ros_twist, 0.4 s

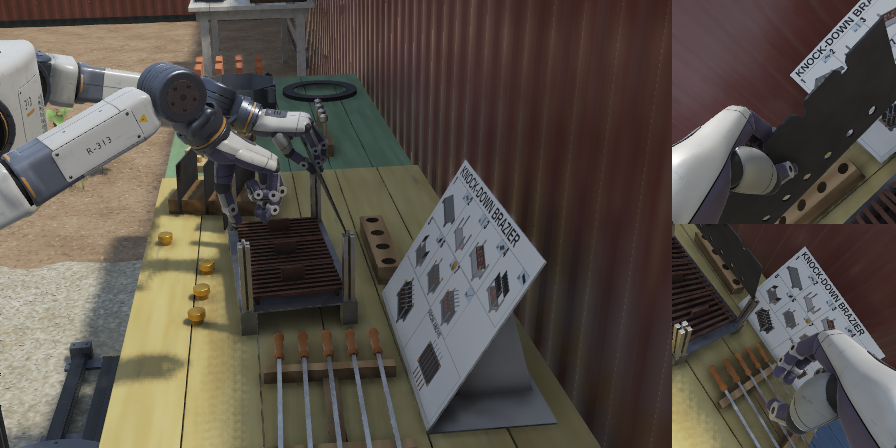R 501 -379 292, 0 0 -100, 90 43 0, 24, tips 15 27 124, 24 66 125, 6 66 125, -10 40 66, -21 39 60. L 628 -25 236, 48 1 -88, -86 20 -47, 0, tips 16 -42 124, 22 -55 126, 4 -52 124, -12 -48 122, -27 -50 109. Base. Camera 501 -1454 732, 11 91 -39, 99 -12 -2

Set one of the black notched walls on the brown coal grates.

right_twist: {linear: {x: 0.000, y: 0.000, z: 0.000}, angular: {x: 0.00, y: 0.00, z: 0.00}}
right_gripper: {position: 0.024}
right_thumb: {thumb_x: 0.000, thumb_y: 0.000, thumb_z: 0.000}
right_index: {index_x: 0.000, index_y: 0.000, index_z: 0.000}
right_middle: {middle_x: 0.000, middle_y: 0.000, middle_z: 0.000}
right_ring: {ring_x: 0.000, ring_y: 0.000, ring_z: 0.000}
right_little: {little_x: 0.000, little_y: 0.000, little_z: 0.000}
left_twist: {linear: {x: 0.044, y: 0.003, z: 0.001}, angular: {x: -0.04, y: 0.55, z: 0.00}}
left_gripper: {position: 0.000}
left_thumb: {thumb_x: 0.000, thumb_y: 0.000, thumb_z: 0.000}
left_index: {index_x: 0.000, index_y: 0.000, index_z: 0.000}
left_middle: {middle_x: 0.000, middle_y: 0.000, middle_z: 0.000}
left_ring: {ring_x: 0.000, ring_y: 0.000, ring_z: 0.000}
left_little: {little_x: 0.000, little_y: 0.000, little_z: 0.000}
cmd_vel: {linear: {x: 0.000, y: 0.000}, angular: {z: 0.000}}
